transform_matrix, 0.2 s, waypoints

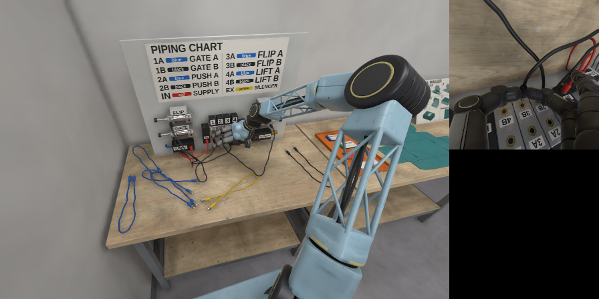R 805 -78 103, 42 37 -83, -3 92 39, 6, tips 0 -17 159, 30 94 177, 0 12 162, -30 93 177. Base. Head -16 40. Camera 22 180 749, 74 -21 -64, -28 -96 0
matrix: -0.908 -0.029 0.418 0.805 0.140 0.920 0.367 -0.078 -0.395 0.391 -0.831 0.103; gripper: 0.006; thumb: 0.000 -0.017 0.159; index: 0.030 0.094 0.177; middle: 0.000 0.012 0.162; ring: -0.030 0.093 0.177
base: 0.000 0.000 0.000
head: -0.281 0.698

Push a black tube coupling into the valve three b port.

matrix: -0.922 -0.033 0.387 0.811 0.120 0.923 0.366 -0.081 -0.369 0.384 -0.847 0.111; gripper: 0.000; thumb: 0.000 -0.007 0.153; middle: 0.000 -0.004 0.152; ring: -0.030 0.094 0.176
